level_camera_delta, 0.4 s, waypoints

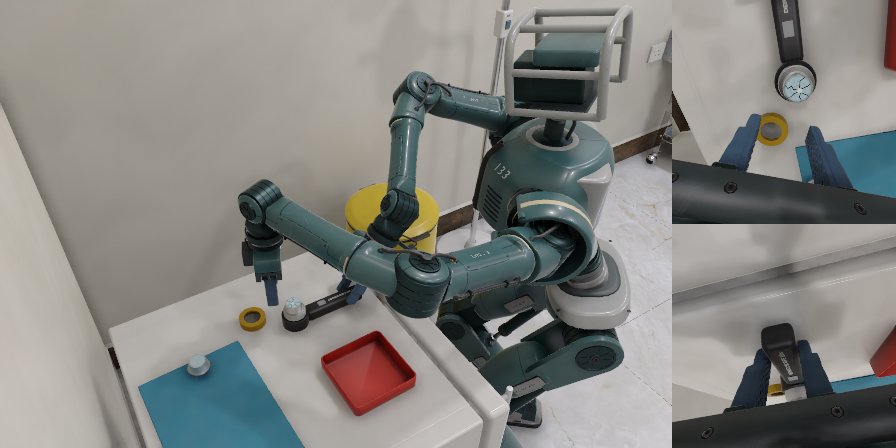R -5 869 863, -51 81 -28, 48 0 -87, 30. L -150 797 806, -1 100 0, 11 0 -99, 48. Base. Camera 892, -2 62 78, 100 3 0

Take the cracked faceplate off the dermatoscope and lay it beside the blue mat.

R500500500500500500486 L537500498500508500500 B500500500
